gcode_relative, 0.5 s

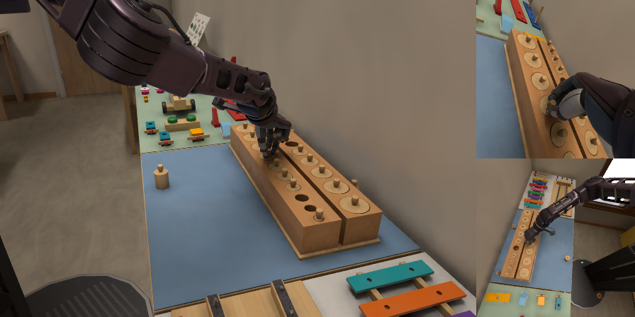R 440 -379 82, 4 1 -100, 98 18 4, 8, tips 12 29 105, 20 51 106, 5 49 105, -9 36 47, -18 36 43. Base. Camera -116 -827 423, 64 62 -45, 70 -72 -1

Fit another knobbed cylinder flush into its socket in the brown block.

G91 G1 X-44.5 Y38.4 Z27.6 A-0.1 B0.6 C6.9 S26.5
M100 (thumb) 0.0 -7.1 -1.0
M100 (index) 0.0 5.1 -0.8
M100 (middle) 0.0 7.4 -0.1
M100 (ring) 0.1 -2.2 5.4
M100 (little) -0.6 -0.8 4.3
